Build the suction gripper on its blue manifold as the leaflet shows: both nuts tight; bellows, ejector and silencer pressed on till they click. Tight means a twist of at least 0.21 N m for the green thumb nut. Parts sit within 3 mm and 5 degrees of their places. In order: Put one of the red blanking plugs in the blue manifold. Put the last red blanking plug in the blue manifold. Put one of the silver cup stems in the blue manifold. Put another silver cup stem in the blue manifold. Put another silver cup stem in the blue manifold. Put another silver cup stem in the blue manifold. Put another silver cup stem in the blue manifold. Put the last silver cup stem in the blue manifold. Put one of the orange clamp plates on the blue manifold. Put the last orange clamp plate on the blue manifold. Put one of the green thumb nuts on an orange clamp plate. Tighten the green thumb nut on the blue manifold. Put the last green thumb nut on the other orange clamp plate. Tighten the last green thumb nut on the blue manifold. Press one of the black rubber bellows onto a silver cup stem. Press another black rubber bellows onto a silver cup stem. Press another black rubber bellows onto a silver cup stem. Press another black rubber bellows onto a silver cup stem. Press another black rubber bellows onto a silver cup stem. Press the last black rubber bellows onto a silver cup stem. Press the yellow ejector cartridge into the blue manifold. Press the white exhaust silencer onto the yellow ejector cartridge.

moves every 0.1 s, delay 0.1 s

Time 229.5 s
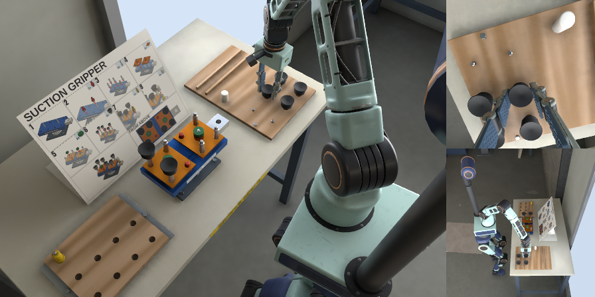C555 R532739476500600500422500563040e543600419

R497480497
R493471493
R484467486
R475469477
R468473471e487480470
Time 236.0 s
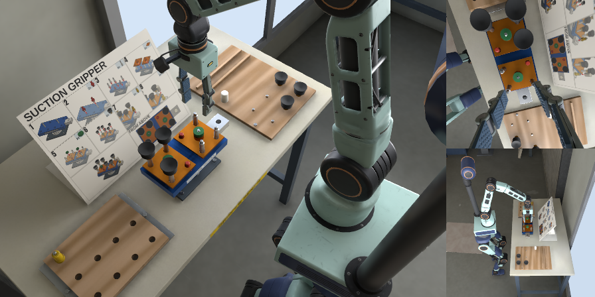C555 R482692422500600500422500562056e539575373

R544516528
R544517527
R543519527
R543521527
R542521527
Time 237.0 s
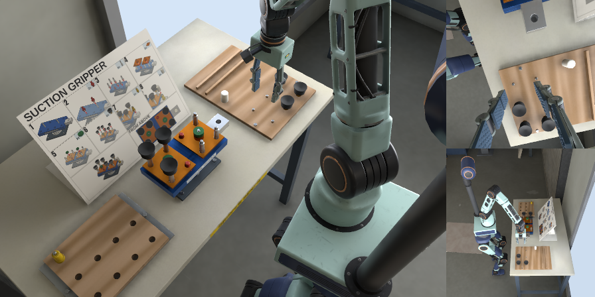C555 R531715454500600499422500562056e545582396

R537530524
R529527519
R519523512
R509515506
hold
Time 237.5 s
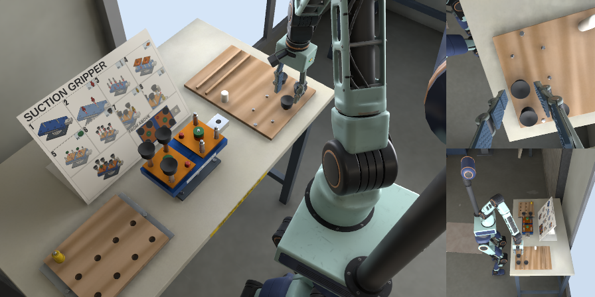C555 R547729464500600499422501562056e549590410

hold
hold
hold
R501511500
R501520500
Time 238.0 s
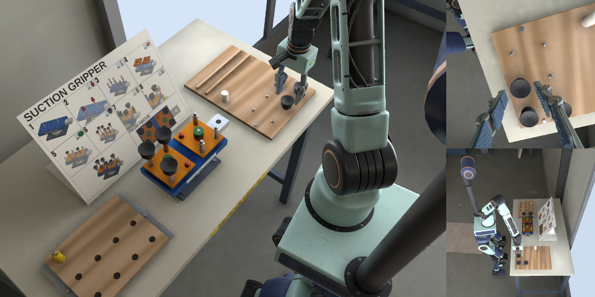C555 R547730464500600500422500562056e549591411

R500521500
R500516500
R500508500
R500503500
R499500500
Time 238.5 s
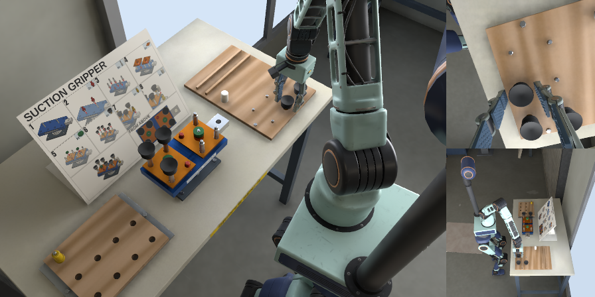C555 R547739464500600500422500562056e549595415

hold
hold
hold
R500500500500500500460
R500500500500500500460
R500500500500500500460
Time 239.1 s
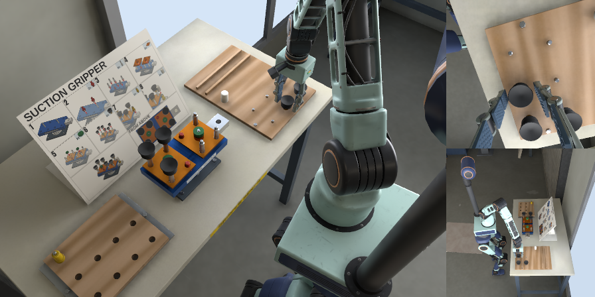C555 R547739464500600500422500562045e549595415

R500500500500500500460
R500500500500500500490
R500500500500500500490
R500496500500500500490
R500490500
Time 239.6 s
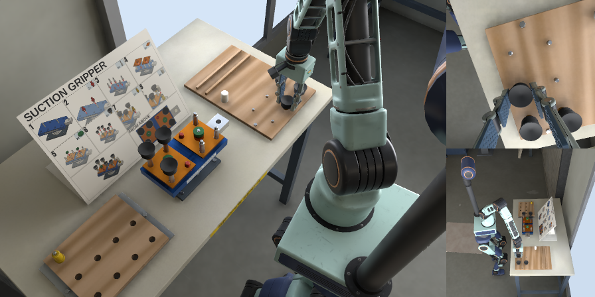C555 R547738464500600500422500562040e549594415

R498481498e498489487
R494471494e496483479
R486466487e494479472
R477468479e492479468
R470472474e491481466
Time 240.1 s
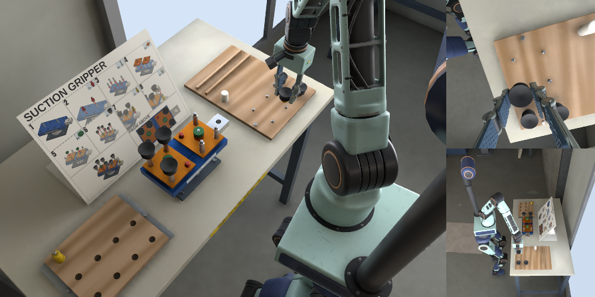C555 R543725460500600501422500562040e548587406

R467474471e492483467
R466476470e494485468
R466478470e496487470
R465480470
R464481469
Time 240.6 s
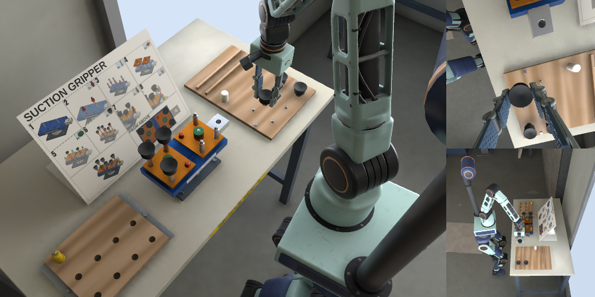C555 R522710442501600501422500562040e544577384

R465482469
R465483469
R463485468
R463487468
R463488469
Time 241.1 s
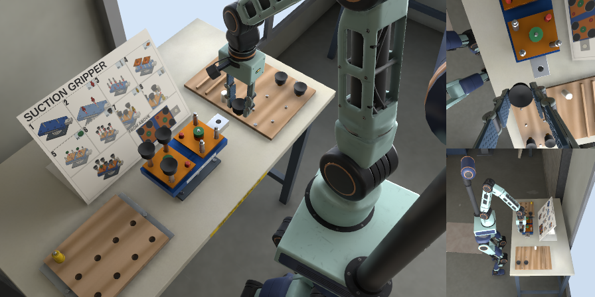C555 R503701425501600501422500562040e544573372

R463490468
R463495468
R464502469
R471509476
R482514486
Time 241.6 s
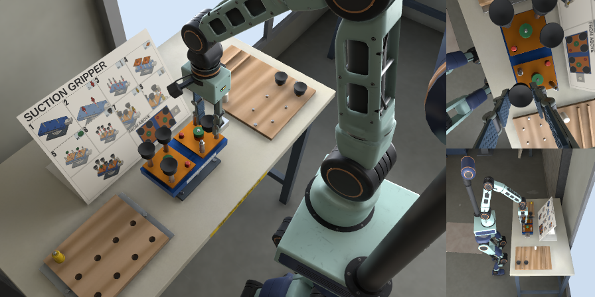C555 R484700408501600500422501562040e540574369

R493512494
R499506498
hold
hold
hold
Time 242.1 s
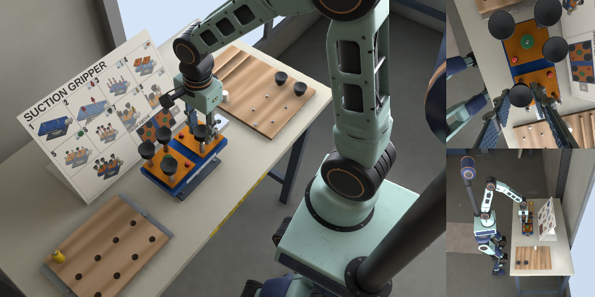C555 R482704406500600500422500562040e537575370

R500501501
R499503501
R499504501
R500505500
R500505500
R500505500
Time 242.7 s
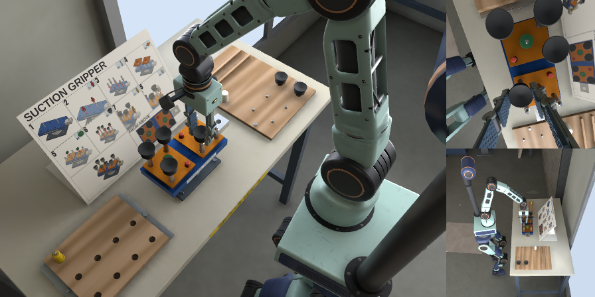C555 R482706407500600500422500562040e536575372

R500505500
R500505500
R500505500
R500507500
R499500500
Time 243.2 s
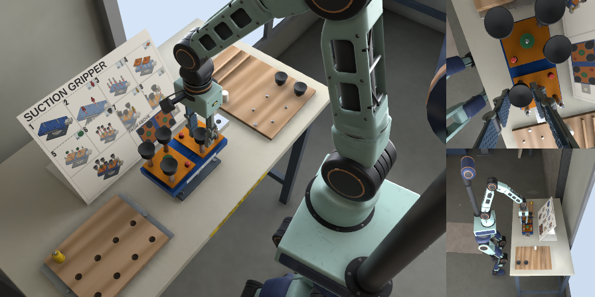C555 R482707406500600500422500562040e535575372

R500500500
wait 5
R500499500
hold
hold
R500499500500500500516
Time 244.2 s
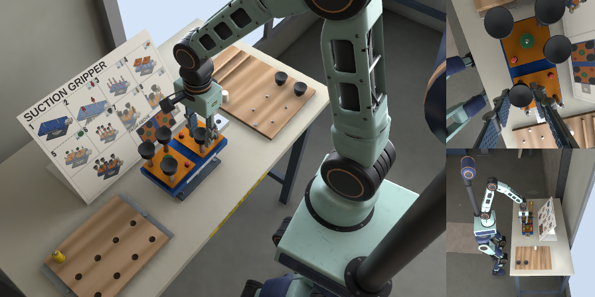C555 R482707406500600500422500562040e535575372

hold
hold
hold
hold
hold
R500494500
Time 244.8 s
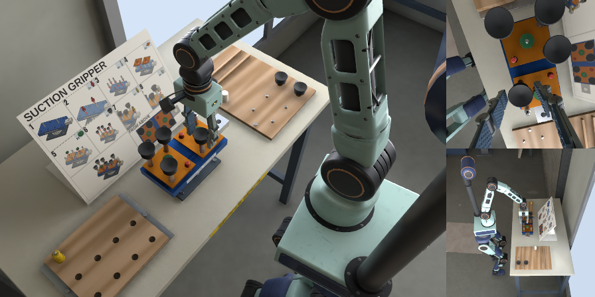C555 R482707406500600500422500562056e535575372

R500484500
R502471503
R506461508
R515465518
R524480532
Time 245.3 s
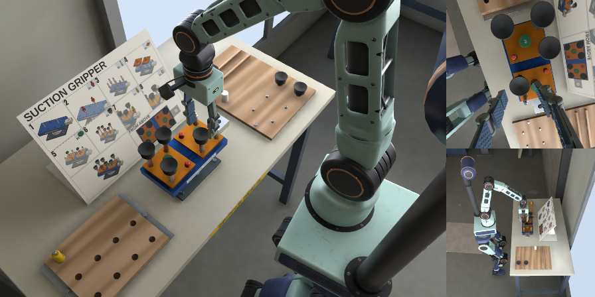C555 R483695408500600500422500562056e542573367

R531495541
R533504543
R533509542500500500500
R532513542
R531515543
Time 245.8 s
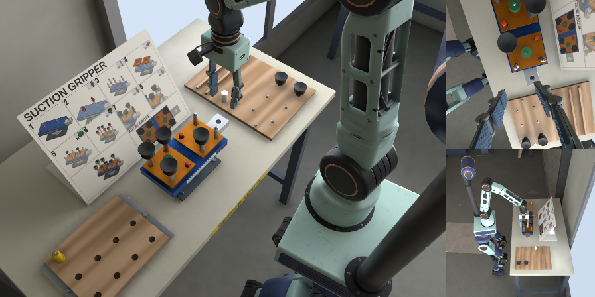C555 R500692431500600499422500562056e545574374

R531516541
R531518540
R531519541
R530520541
R530521540
